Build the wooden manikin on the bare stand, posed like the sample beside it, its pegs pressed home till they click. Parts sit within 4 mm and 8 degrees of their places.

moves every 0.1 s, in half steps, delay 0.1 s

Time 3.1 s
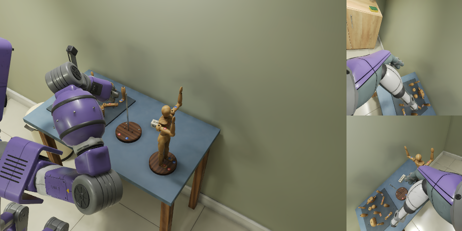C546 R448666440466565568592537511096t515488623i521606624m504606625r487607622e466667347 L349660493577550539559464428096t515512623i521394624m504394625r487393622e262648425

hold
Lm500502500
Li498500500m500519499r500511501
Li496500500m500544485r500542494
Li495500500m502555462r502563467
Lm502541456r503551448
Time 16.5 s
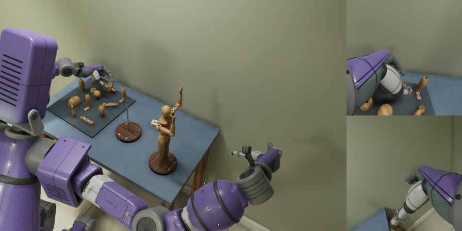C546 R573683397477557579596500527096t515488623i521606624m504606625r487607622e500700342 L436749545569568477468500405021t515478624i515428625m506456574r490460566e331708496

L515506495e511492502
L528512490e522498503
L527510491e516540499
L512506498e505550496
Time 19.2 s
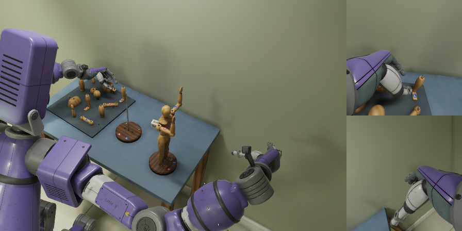C546 R573683397477557579596500527096t515488623i521606624m504606625r487607622e500700342 L441751544569568477468500405021t515478624i515428625m506456574r490460566e334712496

hold
L498500501
L490496501
L482492504
L479492505e482484498
L480492505e485482499
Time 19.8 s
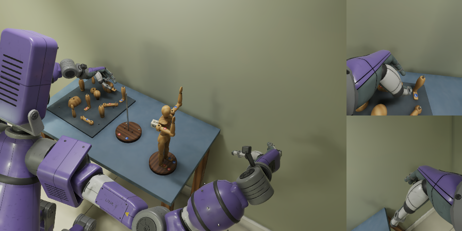C546 R573683397477557579596500527096t515488623i521606624m504606625r487607622e500700342 L438750545569568477468500405021t515478624i515428625m506456574r490460566e331711496

L489494504e491488499
L496500501e498496501
hold
hold
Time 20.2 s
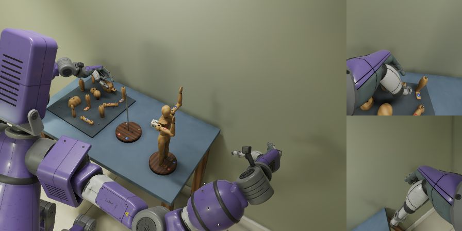C546 R573683397477557579596500527096t515488623i521606624m504606625r487607622e501700342 L436749545569568477468500405021t515478624i515428625m506456574r490460566e330709496

L515504495e511492502
L528512490500502500500
L528512490e519530500
L514506497e507542496
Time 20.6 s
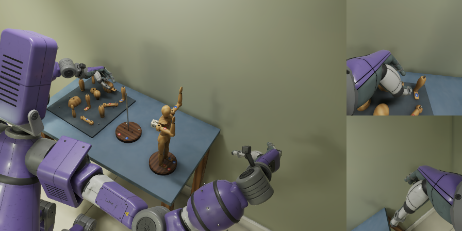C546 R573683397477557579596500527096t515488623i521606624m504606625r487607622e501700342 L439750544569568476467500405021t515478624i515428625m506456574r490460566e333709496

Le501524497
hold
hold
hold
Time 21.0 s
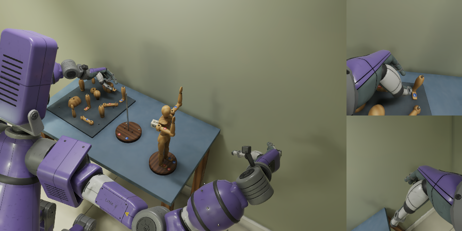C546 R573683397477557579596500527096t515488623i521606624m504606625r487607622e501700342 L441751544569568476467500406021t515478624i515428625m506456574r490460566e334714496

hold
L498500501
L490496501
L482492504500498500500e485486499
L477490508e482480498
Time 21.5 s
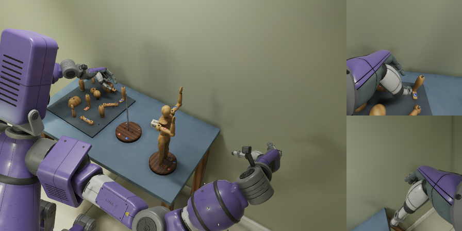C546 R573683397477557579596500527096t515488623i521606624m504606625r487607622e501700342 L440750544569568476467500405021t515478624i515428625m506456574r490460566e333713496

L479492507e485484499
L489496504e489492498
L496500499500500500500e496496499
hold
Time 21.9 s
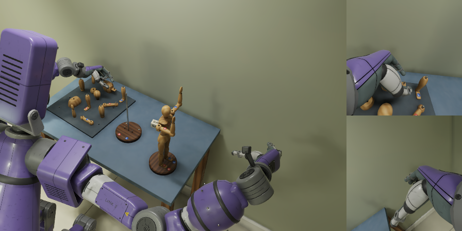C546 R573683397477557579596500527096t515488623i521606624m504606625r487607622e500700342 L436749545569568477468500405021t515478624i515428625m506456574r490460566e330710496

hold
L516506497e514494504
L529512492e525492506
L527512493e520514502
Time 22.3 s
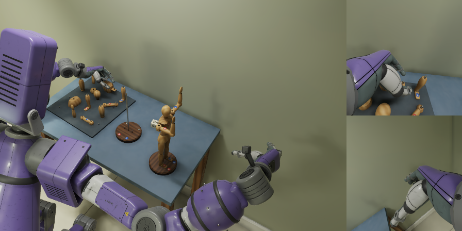C546 R573683397478557579596500527096t515488623i521606624m504606625r487607622e500700342 L438750544569568477468500405021t515478624i515428625m506456574r490460566e331710496

L514506497e510522499
hold
hold
hold
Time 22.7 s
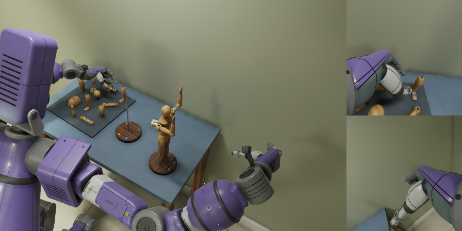C546 R573683397477557579596500527096t515488623i521606624m504606625r487607622e500699342 L441751544569568477468500405021t515478624i515428625m506456574r490460566e334712496

hold
L497500499
L490496501
L482492504e485486499
L479490505e483482499
L480490505e482482498
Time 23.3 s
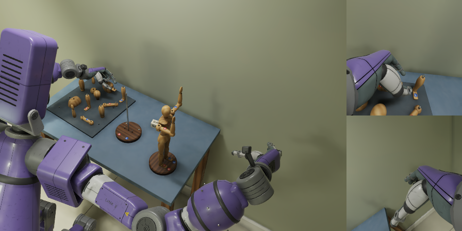C546 R573683397477557579596500527096t515488623i521606624m504606625r487607622e500700342 L439750544569568477468500405021t515478624i515428625m506456574r490460566e332711496

L488496502e491490499
hold
hold
hold
